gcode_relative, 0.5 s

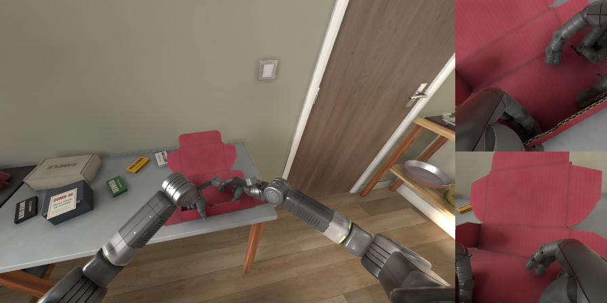R 493 -111 824, 1 72 -69, 100 2 3, 60, tips 15 9 125, 24 84 125, 6 84 125, -10 40 66, -21 39 59. L 444 -22 814, -31 -20 -93, -95 3 31, 0, tips 14 -32 124, 22 -45 123, 5 -45 121, -10 -43 56, -22 -42 51. Base. Head -14 37. Camera 95 -22 1390, 75 -19 -63, -24 -97 1

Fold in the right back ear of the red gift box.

T1 G91 G1 X20.5 Y-96.5 Z23.1 A0.0 B0.0 C0.0 S60.1
T1 M100 (thumb) -0.7 1.9 -0.5
T2 G91 G1 X-0.1 Y0.0 Z0.0
